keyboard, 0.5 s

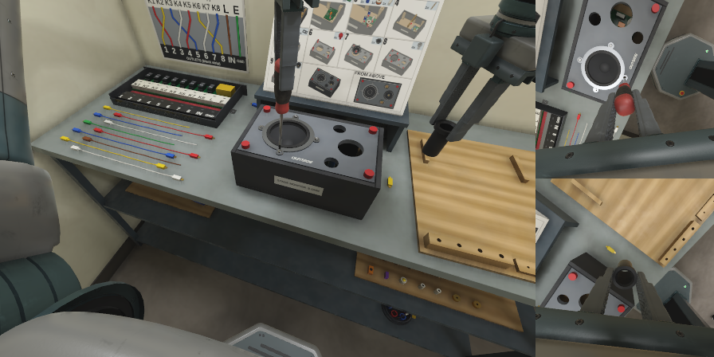R 344 287 370, 0 100 0, 19 0 -98, 41. L 28 208 408, 0 100 0, 19 0 -98, 28. Base. Camera 1322, 0 77 64, 100 0 0

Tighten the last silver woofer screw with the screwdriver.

R> x10 L> d1 w1 q59 x10
